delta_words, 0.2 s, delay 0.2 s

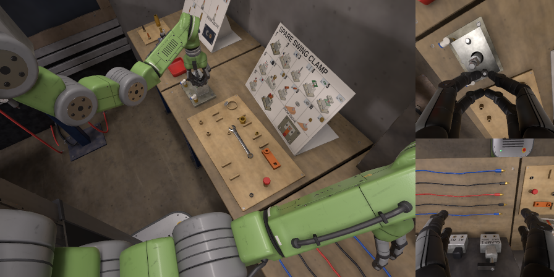R 233 548 118, 0 100 0, -46 0 89, 126, tips 18 -74 147, 18 74 147, -18 74 147, -18 -74 147. L -131 717 766, 0 100 0, 100 0 0, 10, tips 19 13 146, 18 -13 146, -18 -7 144, -18 7 145. Base. Camera 817, -11 83 54, 99 14 0

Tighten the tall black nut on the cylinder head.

R right 0 L left 5 down 1 away 2 cw 15 open 2t500502500i500498500m500498500r500502500 B500500500
